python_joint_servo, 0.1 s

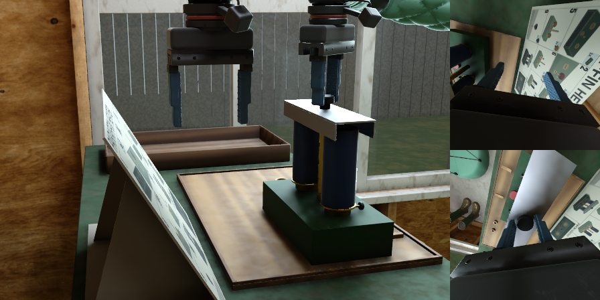R joints 101 -1 -89 83 -79 92 -68, 698 303 256, 0 0 -100, 46 89 0, 39. L joints 113 57 -110 84 101 -91 -41, 854 513 255, 1 0 -100, 91 42 1, 83. Torso joints 614. Camera 690 1215 388, 19 -95 -24, -98 -20 -1
right.servo_j([1.771, -0.018, -1.562, 1.450, -1.385, 1.598, -1.188])
right.gripper.move(0.039)
left.servo_j([1.974, 1.002, -1.919, 1.465, 1.768, -1.580, -0.709])
left.gripper.move(0.083)
torso.move(0.614)

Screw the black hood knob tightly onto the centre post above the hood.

right.servo_j([1.769, -0.020, -1.559, 1.449, -1.386, 1.601, -1.227])
